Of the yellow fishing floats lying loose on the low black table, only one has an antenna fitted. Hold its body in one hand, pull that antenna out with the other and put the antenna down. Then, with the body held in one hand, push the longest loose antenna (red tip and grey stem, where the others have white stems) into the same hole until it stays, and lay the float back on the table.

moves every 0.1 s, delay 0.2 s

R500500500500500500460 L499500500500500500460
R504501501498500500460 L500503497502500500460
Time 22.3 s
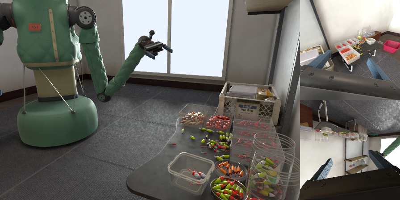C517 R379543404591527532461525589110e268582483 L519528547550528418414526456110e413607618

R511503501496501499460 L501507491505501501460
R524506501492502499460 L503514480510502502460
R537509501486502498460 L504522468515503503464
R549511501482502498464 L506529458520504504500
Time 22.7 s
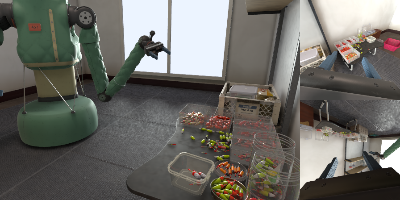C517 R382544404591527530462528588070e269582483 L519529545549533419413527458070e414607618

R555512501480503499500 L506533452524505504500
R558512502478503499500 L506534450525506505500e558484492
R558512502478503499500 L506533451525506505500e559482488
R558512502478503500500 L506532453524507506500e557480481
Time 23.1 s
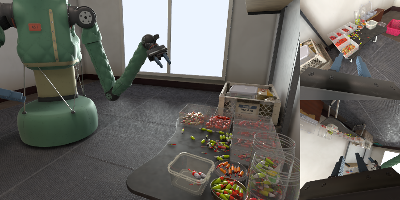C517 R403548405593532520465550579034e278583483 L522542526542558430410533473041e429604617

R558512501478503501500 L505532452523508507500e555478474
R559512501477503502500 L505531452523509508500e552476469
R557512501478502502500 L505530453522509508500e547476464
R558512502478502503500 L505530453522509508500
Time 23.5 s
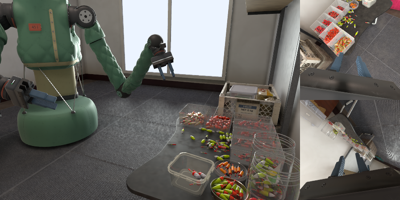C517 R427554405593537506467572561034e292583483 L525556506530582450405530493041e451597610

R557512501479502503500 L504530454521510509500
R558511501478502504500 L505529453521510509500
R557512501478501505500 L505528454520510510500e533469453
R557511502478501506500 L508529459516508509500e532468462
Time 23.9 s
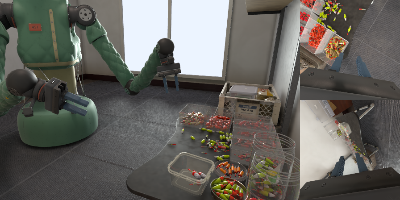C517 R452559406591540492465586537034e305580482 L527569487513596477402517514041e468587594

R558512502479501506500 L514532464512506507500e523473466
R555511502480501506500 L518534472507504504500e511483471
R550510501481501507500 L519532479e504490479
R540507501485501506500 L517525487500501500500e502495488
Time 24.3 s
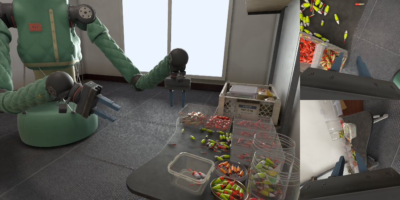C517 R476564406588543479458590510034e321574481 L532582470500600498404501526041e480575578

R527504501490501504500 L512517493
R514503500495501502500 L506509496
hold
hold
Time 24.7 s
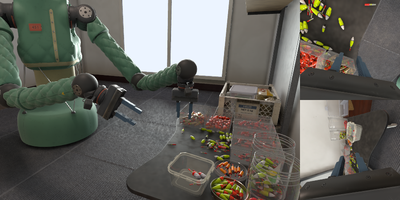C517 R491567407584545470451587494034e334568481 L538591465500600500404499528041e482572572

L500500500
hold
hold
L499499500
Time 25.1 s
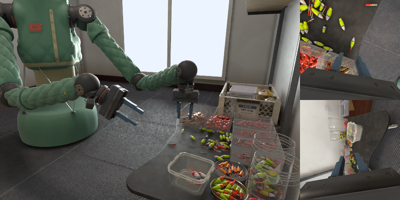C517 R492567407584545469451587493034e336567481 L539592465500600500404500528041e482572572

hold
R498500500
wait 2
L499500500500500500480
L499504500
L499510500
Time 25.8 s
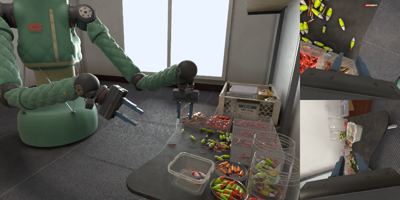C517 R491567407584545469451587493034e335567481 L539592465500600499404500528041e482572572

L498519500
L498523499
L498522499
L499518500
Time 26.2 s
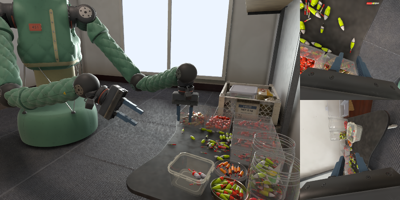C517 R491567407584545469451587493034e335567481 L538596465500600500404500528041e481573572

L499512501
L500507500
L500503500
hold
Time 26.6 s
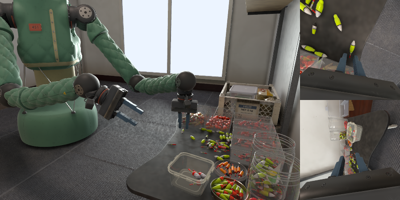C517 R491567407584545469451587493034e336567481 L538604465500600500404500528021e479575573

hold
L499499501500500500479
hold
hold
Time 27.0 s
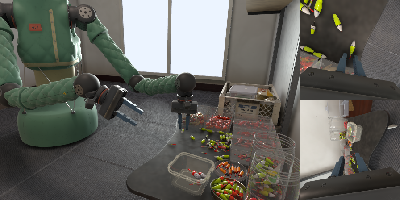C517 R491567407584545469451587493034e336567481 L538605464500600499404500528021e478575573

hold
hold
hold
hold
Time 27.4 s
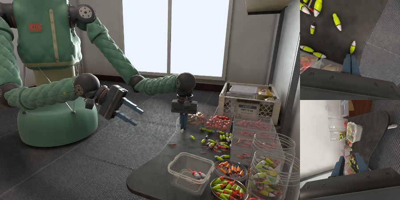C517 R491567407584545469451587493034e336567481 L538605465500600500404500528002e478575573

hold
hold
hold
hold
L500500501
hold
hold
L500499500
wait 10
L500494500
L499488499499500500500
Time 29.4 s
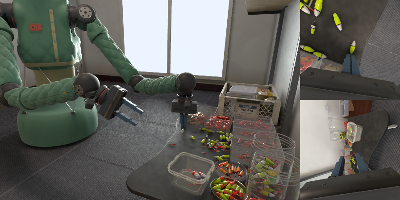C517 R491567407584545469451587493034e336567481 L538605465500600500404500528002e478575573

L497480494498502501500e505493493
L495475486497504502500
L491475473495508503500
L486480460493511505500
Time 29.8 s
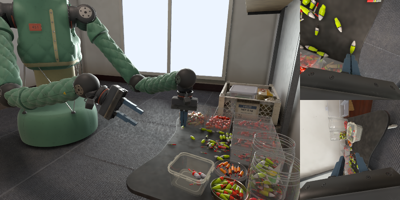C517 R491567407584545469451587493034e336567481 L537599463499600498404499529002e479574572

L482485449491515506500
L481487444489516506500
R499499501 L480488442487517505500
R500499500 L480487441487517504500
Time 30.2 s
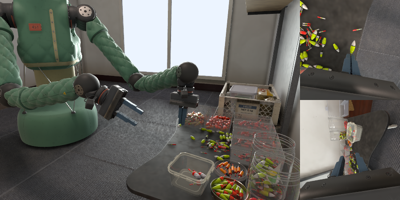C517 R491567407584545469451587493034e336567481 L532591446490599489411496546002e479570561

R504502499 L481488443487516504500e494481461
R509505497 L481488445487515504500
R517509494 L482489448487514503500
R522511492 L484490454488512502500
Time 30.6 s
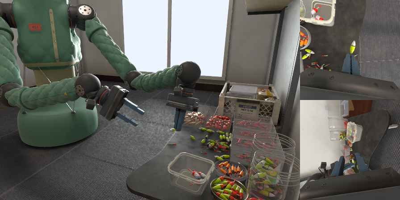C517 R493568406584545469451587493034e336567481 L524587421479595475425501566002e476564545

R520510494 L488493466490509501500
R514507496 L492494477493506501500
R505504498499500500500 L496497490497503500500
hold
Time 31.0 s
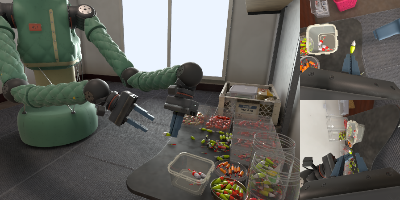C517 R500572404584545470451587493034e344561481 L519583405472590466435508576002e473557532

L499501501
R499499500
hold
hold
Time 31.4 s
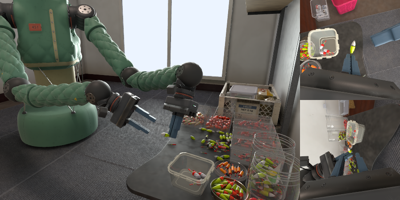C517 R502573403584545469451587493034e345560481 L517583402471589464437510577002e472556530

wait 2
R503502499
R508504497
R514507496 L500499500
R518509494
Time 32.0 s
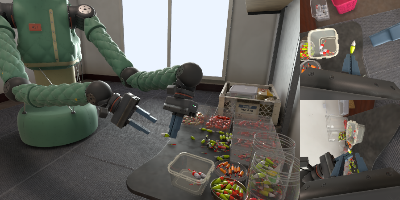C517 R503574403584545469451587493034e346560481 L518583402471589464437510577002e472556530

R518510494
R515508494 L499500501
R510506497
R506502498
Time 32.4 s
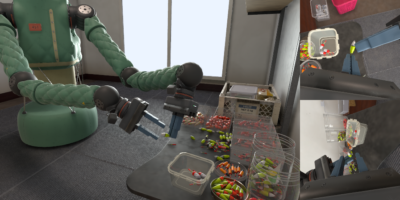C517 R510577400584544469451587493034e354553481 L518583402471589464437510577002e472556530

R502501500
R500500501
hold
R500499501500500500466
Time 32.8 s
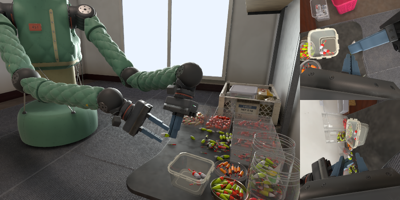C517 R512579399584545469451587493034e358549481 L518583402471589464437510577002e472556530

hold
hold
hold
hold
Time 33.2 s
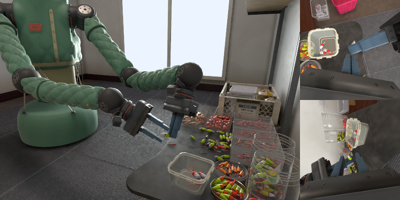C517 R513579399584545469451587493022e358549481 L518583402471589464437510577002e472556530

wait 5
R499499502
hold
hold
R499499501500500500500 L500500500
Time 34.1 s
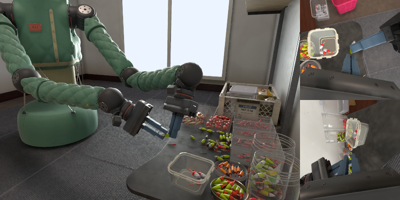C517 R513579399584545469451587493010e358549481 L518583403471589465437510577002e472556530

L501501501
L503502503
L505503504
L507504505
L508505506
L507504506
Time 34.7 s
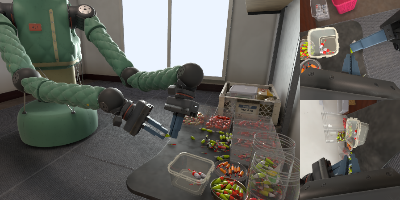C517 R513579399584545469451587493010e358549481 L519583403470589464437510577002e473556531

L505503505
L503501503
hold
hold
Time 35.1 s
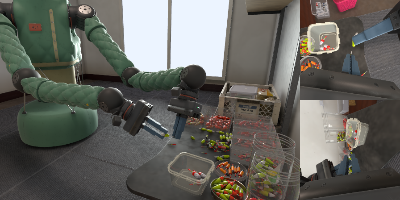C517 R513578399584545469451587493010e358549481 L522585405471589464437510577002e474556532

hold
R495497503 L502496504
R490494504501500500500 L507491508
R482490506503500500500 L515483515
R475485508504500500500e477516495 L521478520
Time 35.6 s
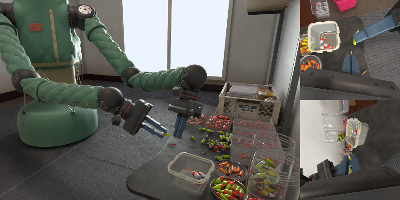C517 R511578400584545469451587493010e357550481 L523584407471589464437510577002e474556533

R468482510504499500500 L525474524
R465479512505499500500 L524476524
R463478512506499500500 L518484521502502497500
R463478512506499500500 L509496517505505493500
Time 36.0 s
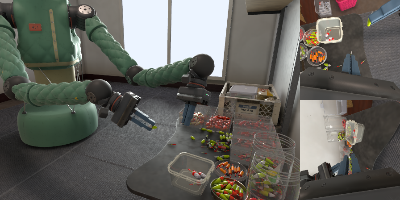C517 R501572403584547472451587497010e347558480 L532575415471589464437511577002e479555537

R465481511505499500500 L496516510511510487500
R470482509505500500500 L486533505515514483500
R480488507504500500500 L479541501517515482500
R487492505e491501495 L480543501516515483500e495497491
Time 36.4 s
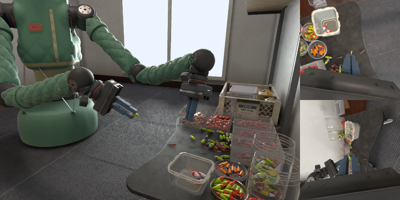C517 R486563407584549476450587504010e334567480 L534577420480595476446510584002e483553540

R494497503501499500500e496498496 L485542500512511488500e494499491
L491539500507506493500
L495535500503503497500
R499499500 L498526500
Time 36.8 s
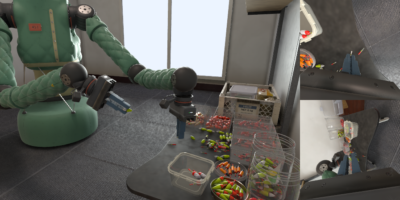C517 R482560409584550478450586506010e329569479 L527595421498600498464501593002e482553539

L500517501
L499508500
hold
L499500501500500500518
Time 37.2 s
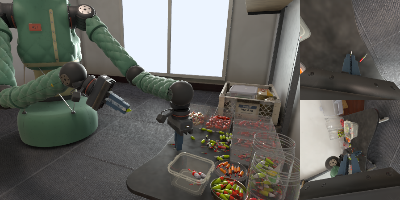C517 R481560409584550478450586506010e329569479 L526605421499600500465500594002e479555538

L500500501
hold
R499500500
hold
